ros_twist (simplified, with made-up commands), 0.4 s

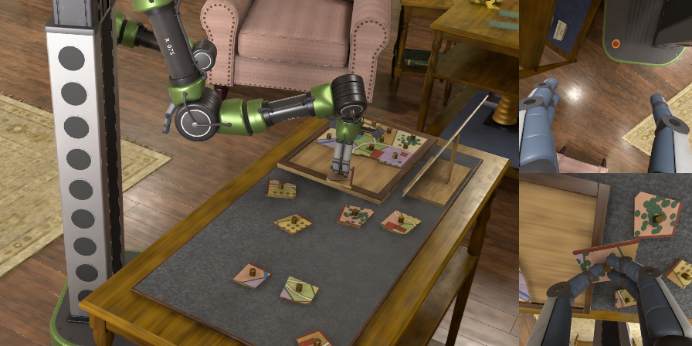R 545 -181 876, -1 0 -100, -25 -97 1, 3, tips 0 -11 145, 12 9 147, -12 9 147. L 128 221 739, 16 0 -99, -99 0 -16, 126, tips 0 75 145, 12 -74 147, -12 -74 147. Base. Camera 345 -1796 1826, 0 85 -52, 100 4 6

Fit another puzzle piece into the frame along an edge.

right_twist: {linear: {x: 0.187, y: 0.142, z: -0.010}, angular: {x: -0.01, y: 0.00, z: -0.56}}
right_gripper: {position: 0.000}
right_thumb: {thumb_x: 0.000, thumb_y: 0.000, thumb_z: 0.000}
right_index: {index_x: 0.000, index_y: 0.000, index_z: 0.000}
right_middle: {middle_x: 0.000, middle_y: 0.000, middle_z: 0.000}
left_twist: {linear: {x: 0.001, y: 0.001, z: 0.000}, angular: {x: 0.00, y: 0.00, z: 0.00}}
left_gripper: {position: 0.126}
left_thumb: {thumb_x: 0.000, thumb_y: 0.000, thumb_z: 0.000}
left_index: {index_x: 0.000, index_y: 0.000, index_z: 0.000}
left_middle: {middle_x: 0.000, middle_y: 0.000, middle_z: 0.000}
cmd_vel: {linear: {x: 0.000, y: 0.000}, angular: {z: 0.000}}
